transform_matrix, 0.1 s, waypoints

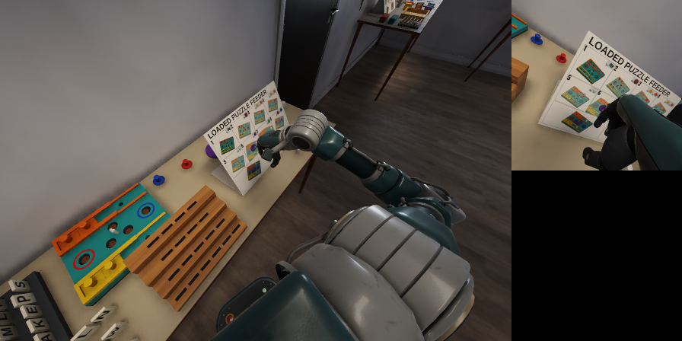R 407 -299 209, 0 0 -100, 100 7 0, 21, tips 15 22 124, 15 72 125, 6 44 74, -10 40 66, -21 39 59. Base. Head -35 54. Camera 111 -48 691, 48 -33 -82, -57 -82 0
matrix: -0.072 0.997 0.003 0.407 0.997 0.072 -0.002 -0.299 -0.003 0.002 -1.000 0.209; gripper: 0.021; thumb: 0.015 0.022 0.124; index: 0.015 0.072 0.125; middle: 0.006 0.044 0.074; ring: -0.010 0.040 0.066; little: -0.021 0.039 0.059
base: 0.000 0.000 0.000
head: -0.602 0.950

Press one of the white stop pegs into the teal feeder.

matrix: -0.063 0.998 0.002 0.407 0.998 0.063 -0.005 -0.298 -0.005 0.001 -1.000 0.209; gripper: 0.020; thumb: 0.016 0.022 0.124; middle: 0.006 0.044 0.075; little: -0.022 0.039 0.059
base: -0.001 -0.007 -0.030
head: -0.600 0.951
